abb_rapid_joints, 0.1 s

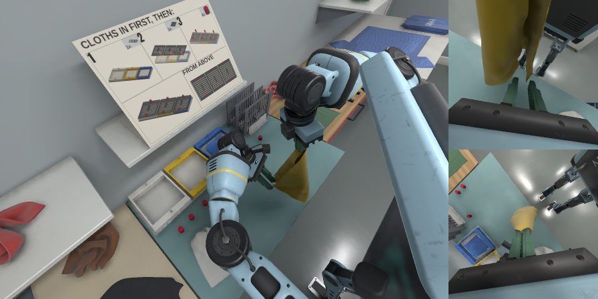R joints 144 16 -87 89 122 -113 -167, 411 -67 380, -10 -19 -98, -91 42 1, 2. L joints 110 5 -85 59 127 -105 -102, 459 -20 188, -66 -20 -72, -30 95 1, 22. Torso joints 432. Base. Camera 279 320 821, 50 -42 -76, -72 -69 -9
T_ROB_R: MoveAbsJ [143.6,15.6,-86.7,89.3,122.3,-113.0,-166.9], vmax, fine, tool0;
T_ROB_R: g_MoveTo 1.8;
T_ROB_L: MoveAbsJ [110.2,4.8,-84.6,58.5,126.8,-105.4,-101.8], vmax, fine, tool0;
T_ROB_L: g_MoveTo 21.6;
Set_torso [432.1];
Set_base [0.0,0.0,0.0];

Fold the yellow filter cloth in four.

T_ROB_R: g_MoveTo 0.0;
T_ROB_L: MoveAbsJ [110.1,4.9,-84.6,58.9,126.8,-105.2,-101.7], vmax, fine, tool0;
T_ROB_L: g_MoveTo 21.0;
Set_base [0.1,0.0,0.0];
